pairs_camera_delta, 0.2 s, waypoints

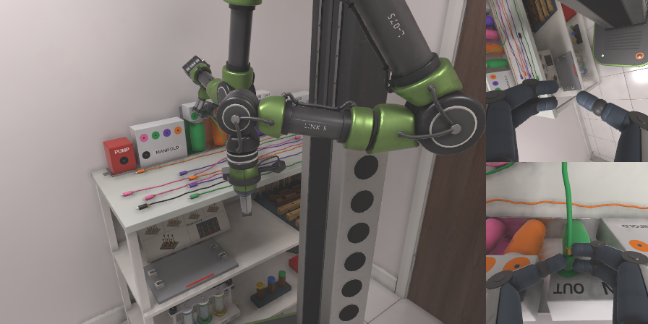R -159 -203 1508, -11 83 55, -76 29 -58, 5, tips 0 -9 126, 12 13 130, -12 13 132. L 2 72 789, 1 45 89, 10 89 -45, 21, tips 0 20 130, 12 -18 131, -12 -18 131. Base. Camera 591, -4 -92 -40

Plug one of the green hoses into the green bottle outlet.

R: position x=-9 y=-6 z=+11 rotation rx=+0.2 ry=-0.1 rz=+0.1 grip=-5 thumb thumb_x=+0 thumb_y=+12 thumb_z=-7 index index_x=+0 index_y=-12 index_z=-7 middle middle_x=+0 middle_y=-14 middle_z=-8 | L: position x=-1 y=+0 z=+1 rotation rx=-0.1 ry=+0.1 rz=-0.1 grip=-1 thumb thumb_x=+0 thumb_y=+0 thumb_z=+0 index index_x=+0 index_y=+0 index_z=+0 middle middle_x=+0 middle_y=+0 middle_z=+0
